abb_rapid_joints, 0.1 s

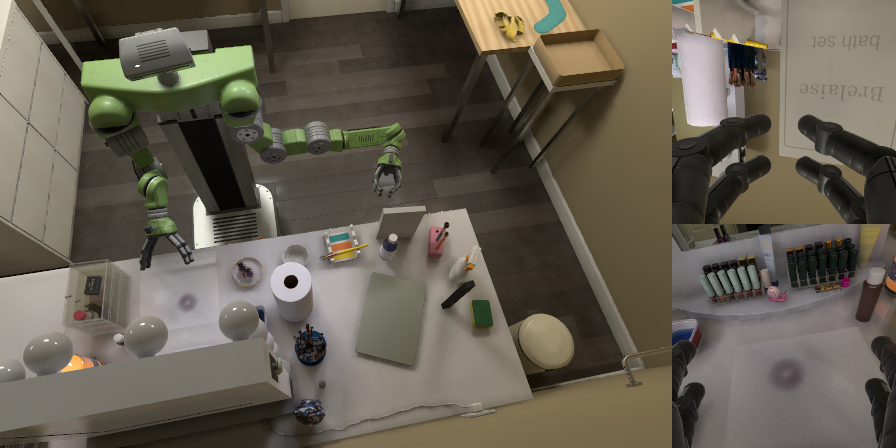R joints -22 -46 66 121 130 101 -99, 473 -128 180, 86 0 -52, -7 -99 -12, 126, tips 18 -74 147, 18 74 147, -18 74 147, -18 -74 146. L joints 90 26 56 7 140 -142 -127, 315 660 161, 94 -34 -9, 34 94 0, 19, tips 19 18 147, 18 -18 147, -18 -18 147, -18 18 147. Torso joints 535. Base. Camera 1022 297 1472, -42 11 -90, 18 98 3
T_ROB_R: MoveAbsJ [-21.8,-46.4,66.0,120.6,130.2,100.6,-99.1], vmax, fine, tool0;
T_ROB_R: g_MoveTo 126.1;
T_ROB_R: Set_thumb [18.4,-73.9,146.6];
T_ROB_R: Set_index [18.4,73.8,146.7];
T_ROB_R: Set_middle [-18.4,74.2,146.8];
T_ROB_R: Set_ring [-18.4,-73.8,146.4];
T_ROB_L: MoveAbsJ [90.1,25.9,56.1,7.2,139.9,-141.9,-127.4], vmax, fine, tool0;
T_ROB_L: g_MoveTo 19.3;
T_ROB_L: Set_thumb [18.5,17.6,146.6];
T_ROB_L: Set_index [18.4,-17.7,146.8];
T_ROB_L: Set_middle [-18.4,-17.9,146.9];
T_ROB_L: Set_ring [-18.4,17.7,146.6];
Set_torso [535.3];
Set_base [0.0,0.0,0.0];

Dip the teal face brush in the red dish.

T_ROB_R: MoveAbsJ [-21.8,-46.3,66.0,120.5,130.2,100.6,-99.1], vmax, fine, tool0;
T_ROB_R: Set_thumb [18.4,-73.8,146.7];
T_ROB_R: Set_index [18.4,73.6,146.7];
T_ROB_R: Set_middle [-18.4,73.4,146.7];
T_ROB_R: Set_ring [-18.4,-73.9,146.3];
T_ROB_L: MoveAbsJ [90.0,25.9,56.1,7.2,139.8,-141.9,-127.4], vmax, fine, tool0;
T_ROB_L: g_MoveTo 19.1;
T_ROB_L: Set_thumb [18.5,17.2,146.6];
T_ROB_L: Set_index [18.4,-17.2,146.7];
T_ROB_L: Set_middle [-18.4,-17.1,146.8];
Set_base [7.9,45.7,0.1];
